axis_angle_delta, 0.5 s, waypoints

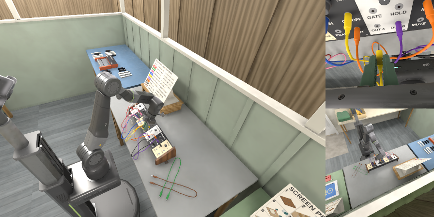R 440 98 137, -41 7 -91, -8 -100 -4, 9. Base. Camera 164 -660 1012, 37 66 -65, 88 -47 2

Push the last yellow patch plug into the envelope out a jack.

position: 1.1 0.0 -2.5; rotation: -0.12 -0.96 -0.24 0.4; gripper: 0.0
base: 0.0 0.0 0.0
